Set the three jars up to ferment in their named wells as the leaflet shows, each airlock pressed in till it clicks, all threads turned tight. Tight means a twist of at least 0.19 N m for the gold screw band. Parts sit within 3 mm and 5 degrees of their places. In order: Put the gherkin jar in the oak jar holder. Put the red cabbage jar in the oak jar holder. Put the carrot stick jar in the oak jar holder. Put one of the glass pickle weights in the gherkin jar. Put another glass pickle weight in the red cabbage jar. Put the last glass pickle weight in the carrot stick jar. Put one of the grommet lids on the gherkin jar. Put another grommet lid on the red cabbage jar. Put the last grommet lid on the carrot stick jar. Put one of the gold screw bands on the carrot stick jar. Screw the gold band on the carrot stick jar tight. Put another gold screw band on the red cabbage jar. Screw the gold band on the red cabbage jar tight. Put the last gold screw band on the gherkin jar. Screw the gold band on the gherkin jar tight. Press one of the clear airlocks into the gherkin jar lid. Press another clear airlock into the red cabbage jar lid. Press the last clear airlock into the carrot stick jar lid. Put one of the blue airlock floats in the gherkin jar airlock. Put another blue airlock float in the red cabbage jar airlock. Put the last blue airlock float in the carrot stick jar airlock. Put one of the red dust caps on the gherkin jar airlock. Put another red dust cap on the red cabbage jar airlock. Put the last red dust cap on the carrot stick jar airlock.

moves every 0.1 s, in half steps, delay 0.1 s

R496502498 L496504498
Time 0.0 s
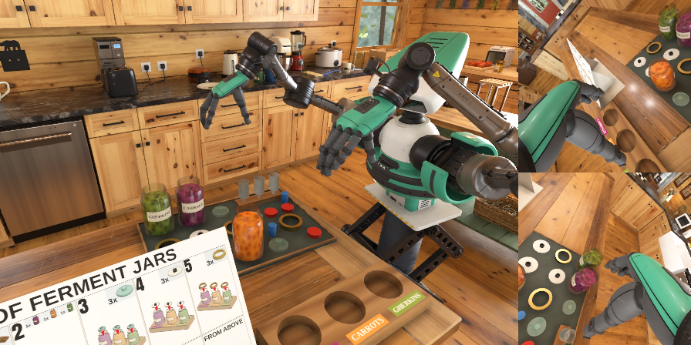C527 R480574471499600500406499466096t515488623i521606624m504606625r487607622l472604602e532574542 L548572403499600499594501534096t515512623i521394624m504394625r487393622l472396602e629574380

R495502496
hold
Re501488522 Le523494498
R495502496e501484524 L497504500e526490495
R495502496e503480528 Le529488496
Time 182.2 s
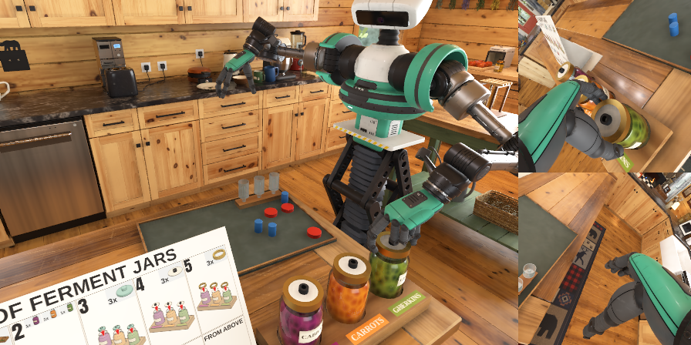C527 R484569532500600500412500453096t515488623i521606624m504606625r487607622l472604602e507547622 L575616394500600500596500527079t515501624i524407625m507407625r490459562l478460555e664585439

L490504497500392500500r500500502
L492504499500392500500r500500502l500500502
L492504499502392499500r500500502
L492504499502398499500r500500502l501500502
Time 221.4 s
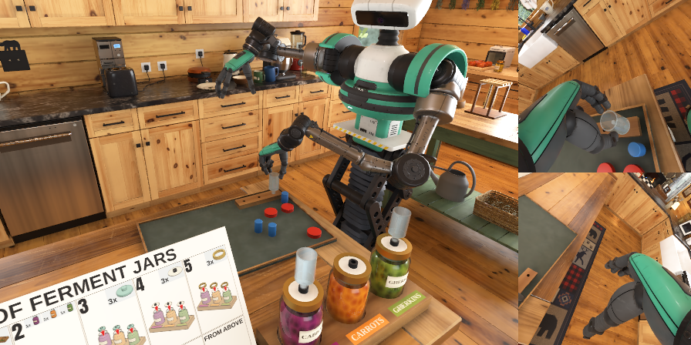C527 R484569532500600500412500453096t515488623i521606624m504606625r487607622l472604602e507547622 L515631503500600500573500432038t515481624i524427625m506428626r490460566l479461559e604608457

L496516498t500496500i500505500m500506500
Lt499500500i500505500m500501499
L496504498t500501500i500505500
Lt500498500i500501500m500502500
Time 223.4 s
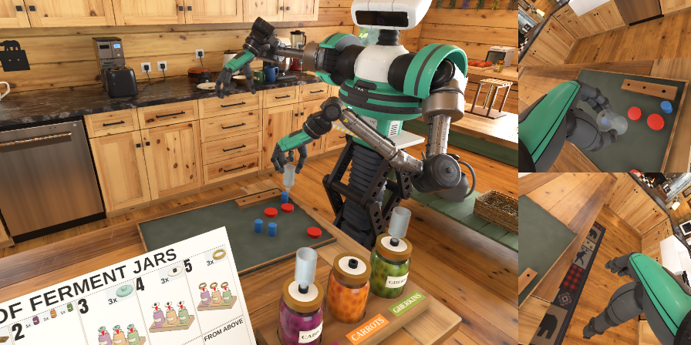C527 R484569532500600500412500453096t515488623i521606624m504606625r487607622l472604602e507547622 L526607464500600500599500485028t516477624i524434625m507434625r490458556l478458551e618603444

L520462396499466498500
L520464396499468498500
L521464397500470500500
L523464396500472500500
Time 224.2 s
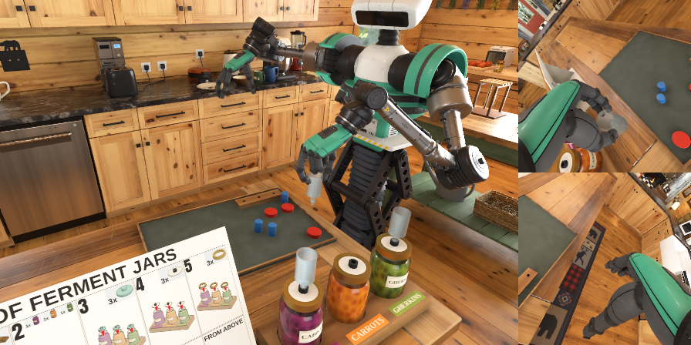C527 R484569532500600500412500453096t515488623i521606624m504606625r487607622l472604602e507547622 L537593425500600500597500525028t516477624i524434625m507434625r490458556l478458551e625594435

L522472392499480498500e525478484
L523474389500482500500
L524478391500482500500
L524482391500484500500
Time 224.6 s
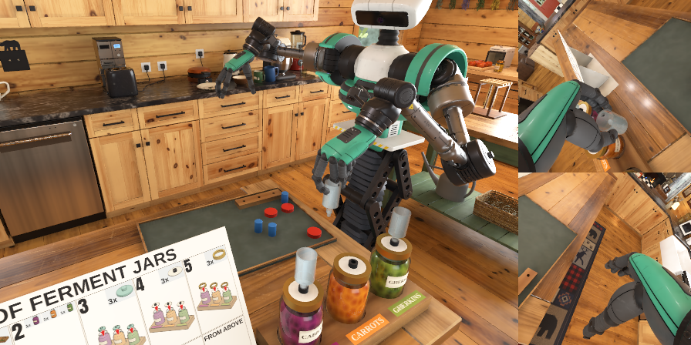C527 R484569532500600500412500453096t515488623i521606624m504606625r487607622l472604602e507547622 L543586403500600501592500538028t516477624i524434625m507434625r490458556l478458551e626589432

L523488389498486501500
L521504397498488501500
L516524414498490501500
L509536441500492500500
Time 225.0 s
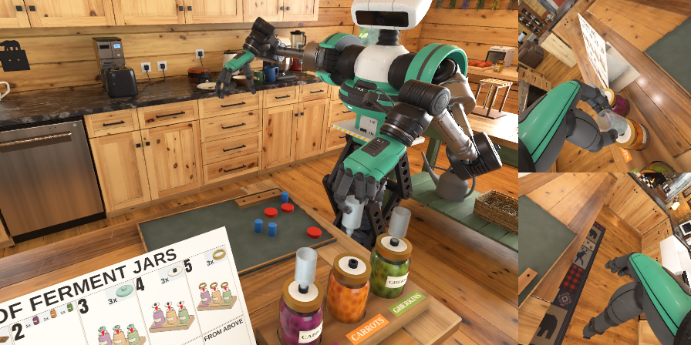C527 R484569532500600500412500453096t515488623i521606624m504606625r487607622l472604602e507547622 L549586380500600501588500547028t516477624i524434625m507434625r490458556l478458551e626583429

L503540470
L497534490
hold
hold
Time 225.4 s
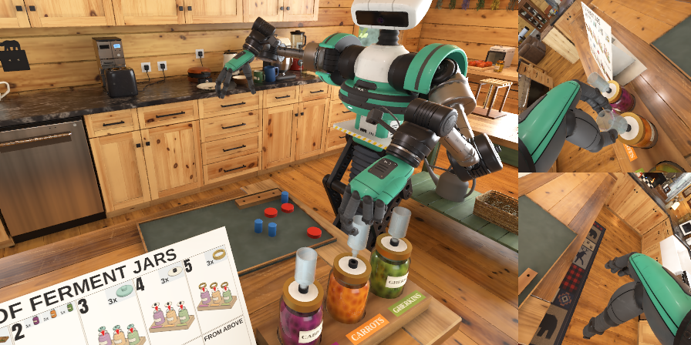C527 R484569532500600500412500453096t515488623i521606624m504606625r487607622l472604602e507547622 L550592377500600501587500549028t516477624i524434625m507434625r490458556l478458551e627584429

hold
hold
L494508492
L495512489
L496512491500500500500
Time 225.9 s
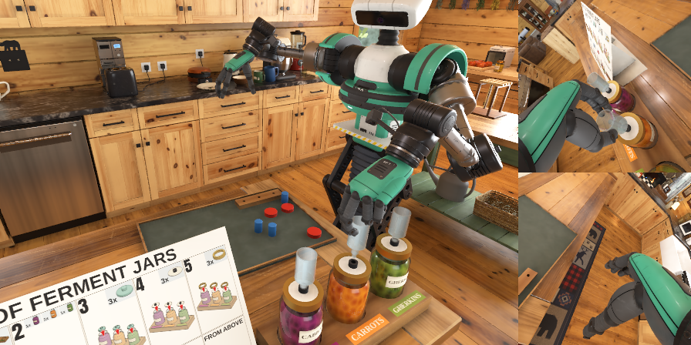C527 R484569532500600500412500453096t515488623i521606624m504606625r487607622l472604602e507547622 L550592377500600500587500549028t516477624i524434625m507434625r490458556l478458551e627584429

L495512494
L496514495
L496518495
L496520495
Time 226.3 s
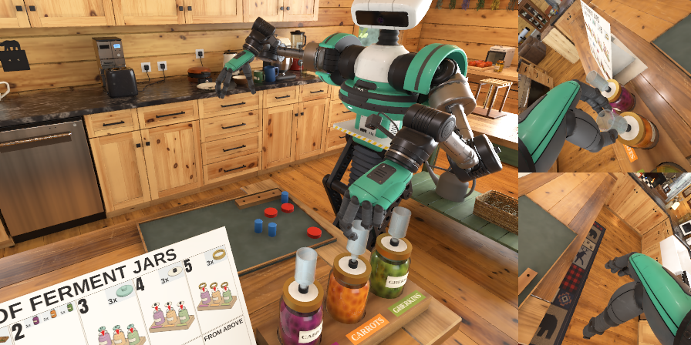C527 R484569532500600500412500453096t515488623i521606624m504606625r487607622l472604602e507547622 L550594376500600500587500549028t516477624i524434625m507434625r490458556l478458551e627585430

L494518495
L494514495
hold
L496506495
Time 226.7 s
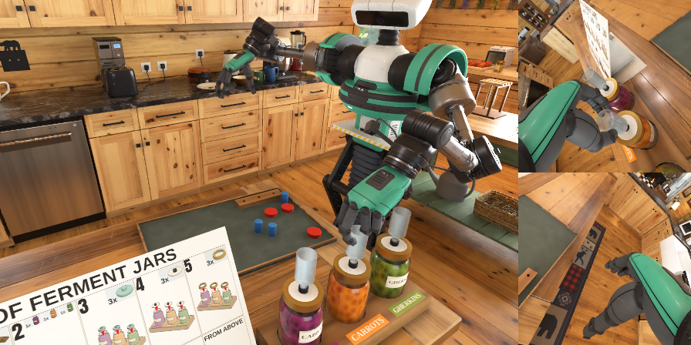C527 R484569532500600500412500453096t515488623i521606624m504606625r487607622l472604602e507547622 L549596376500600500587500549028t515477624i524434625m507434625r490458556l478458551e627586430

hold
L496508495t502473492i499511497m499514495r500499500
L496514495t502470490i499513496m499515494
L496520495
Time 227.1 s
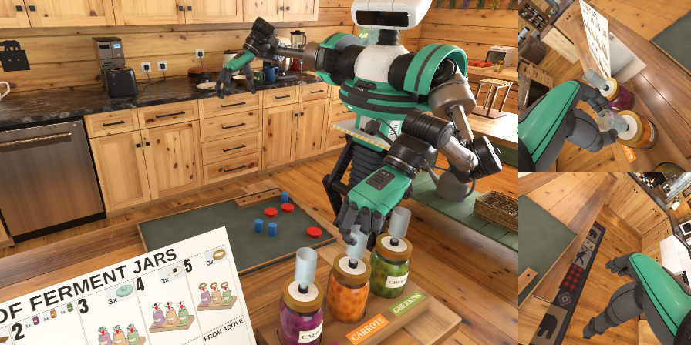C527 R484569532500600500412500453096t515488623i521606624m504606625r487607622l472604602e507547622 L549596376500600500587500549028t516477624i524434625m506434625r490457556l478458551e628586430

L496526495i498513496
L495532494m499516493
L495532494
hold
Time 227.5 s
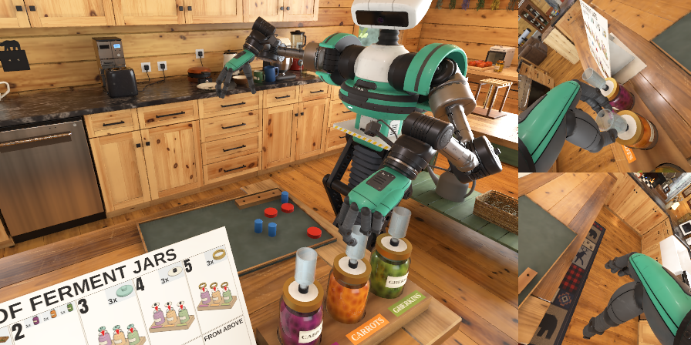C527 R484569532500600500412500453096t515488623i521606624m504606625r487607622l472604602e507547622 L550597377499600499587501549027t515476624i525434625m506434625r490457556l478458551e628587430

L495518494i497513496m501515495
L495504494
L494500495
L495496496
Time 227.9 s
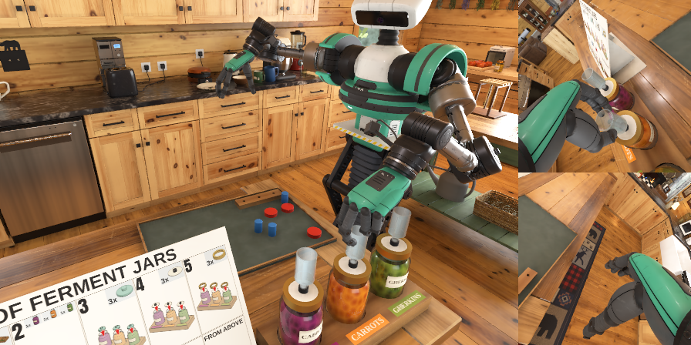C527 R484569532500600500412500453096t515488623i521606624m504606625r487607622l472604602e507547622 L549597377500600500587500549028t515477624i523434625m507434625r490457556l478458551e628586430

hold
hold
hold
L496502495t501484496i499507498m499508497
L496504495t499500500i500501500m500501500
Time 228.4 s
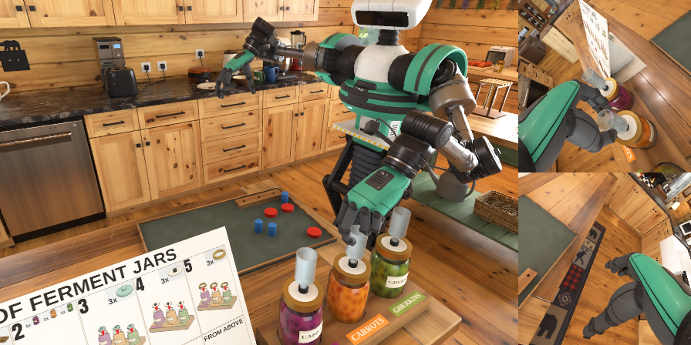C527 R484569532500600500412500453096t515488623i521606624m504606625r487607622l472604602e507547622 L549597377500600500587500549028t515477624i523434625m506433626r490457556l478458551e628586430

Lt500501500i500499500m500499500
L495504496t500501500i500498500m501498500
Lt500501500i500498500m500498500
L496500495t500502500i500498500m500498500
L496484495t500505500i500494500m500493500r500502503l500502502
